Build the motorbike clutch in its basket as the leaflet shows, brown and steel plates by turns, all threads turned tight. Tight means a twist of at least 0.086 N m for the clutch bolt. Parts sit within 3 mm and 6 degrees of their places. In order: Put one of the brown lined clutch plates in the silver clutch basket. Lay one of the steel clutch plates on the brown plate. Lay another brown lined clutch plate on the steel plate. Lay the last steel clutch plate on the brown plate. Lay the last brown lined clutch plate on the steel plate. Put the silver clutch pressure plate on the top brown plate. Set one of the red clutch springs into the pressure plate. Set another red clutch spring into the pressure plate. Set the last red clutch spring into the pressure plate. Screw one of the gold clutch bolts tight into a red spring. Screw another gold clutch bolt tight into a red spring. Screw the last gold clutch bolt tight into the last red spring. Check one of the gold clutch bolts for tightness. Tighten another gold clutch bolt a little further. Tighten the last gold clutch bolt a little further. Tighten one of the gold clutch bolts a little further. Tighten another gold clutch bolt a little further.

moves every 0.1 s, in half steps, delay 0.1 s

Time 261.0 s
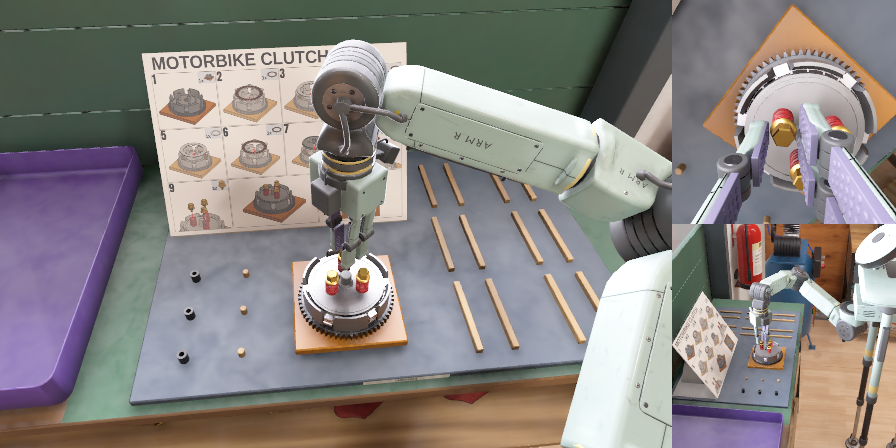C546 R502615351500600500576500435022e585578325

R500500500500382500500e500496498
R500500500500386500500e498492498
R500500500500386500500e500498500
R500500500500386500500e500504502
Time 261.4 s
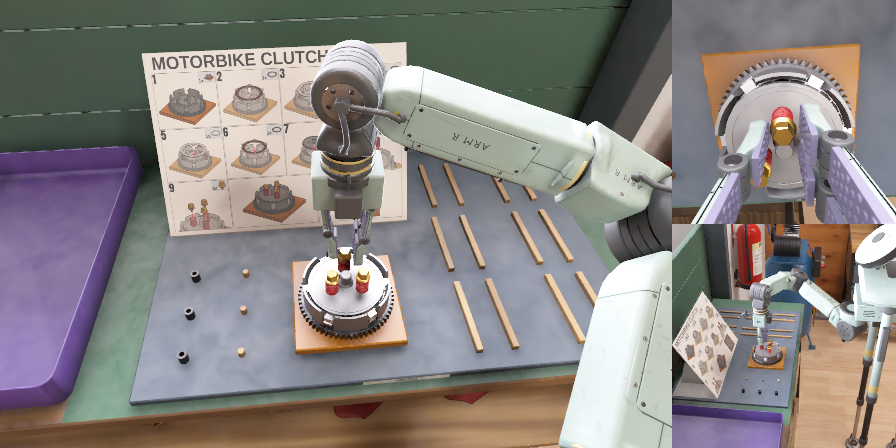C546 R502615350500600500599500512022e585580326

R500500500500386500500e500500500
R500500500500384500500e500504502
R500500500500384500500e500500500
R500500500500386500500e500502500
